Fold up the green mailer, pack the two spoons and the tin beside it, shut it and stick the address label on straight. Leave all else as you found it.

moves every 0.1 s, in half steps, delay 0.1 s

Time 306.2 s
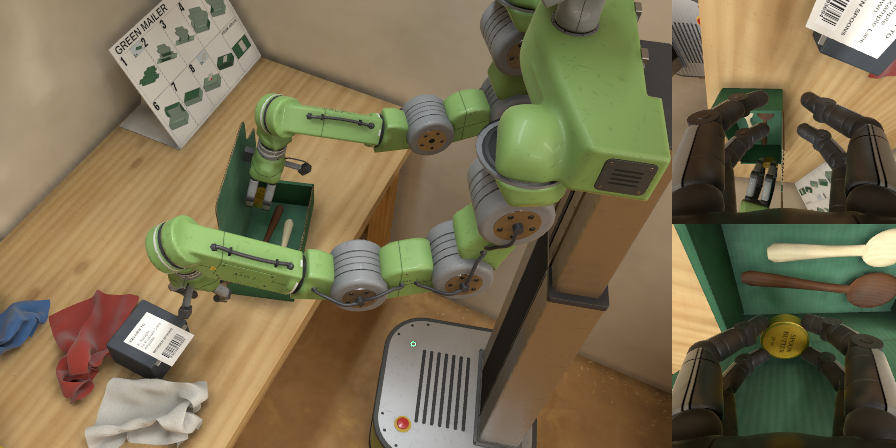C552 R462795501479598503486500401030t519478647i518524646m482526646r482476646e550748509 L442780430504595530401500515030t518523646i518477647m482477646r482522647e512745414

hold
R501500502
hold
R501498502
hold
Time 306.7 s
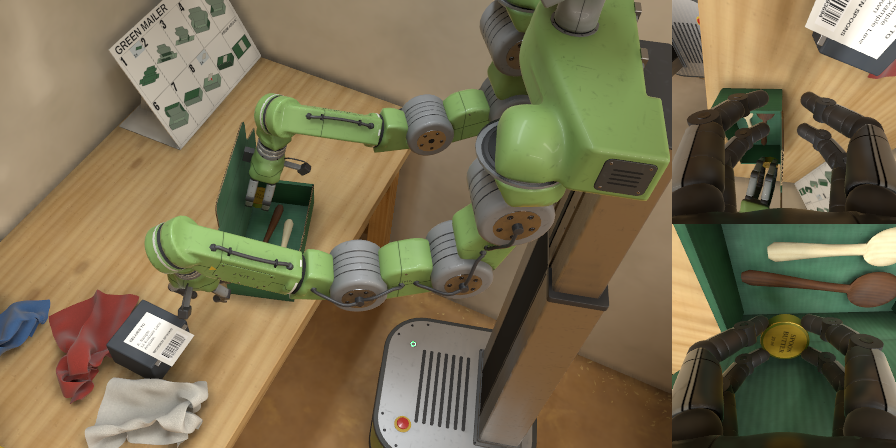C552 R462796501479598503486500401030t519478647i518524646m482526646r482476646e550748509 L442780430504595530401500515030t518523646i518477647m482477646r482522647e512745414

hold
R502530501
R500562500
R499576502i501487496m501485496r501513496
R498570501
R498562501
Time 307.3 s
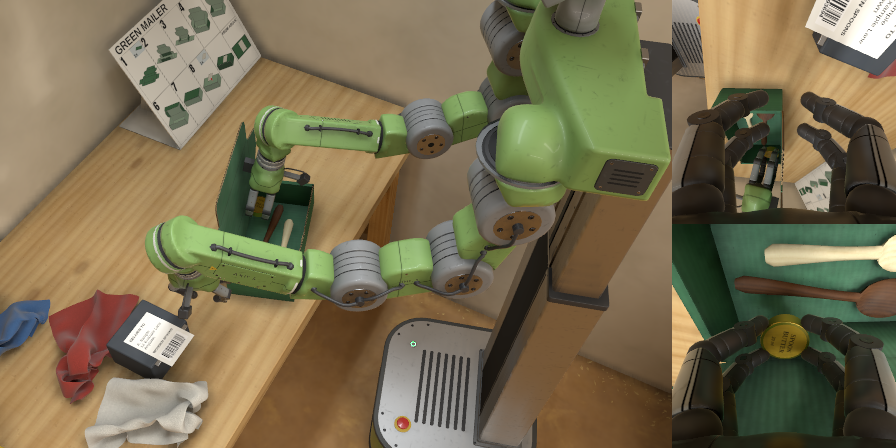C552 R461805501480598503486500401030t519478647i518524646m482526646r482476646e550751509 L442780430504595530401500515030t518523646i518477647m482477646r482522647e512745414

R496550501
R498536501
R501526502t500507498i501490497m501489497r501510498
R502514501t500502499i500497499m500496499r500503499
Rt500499500i500501500m500501500r500499500
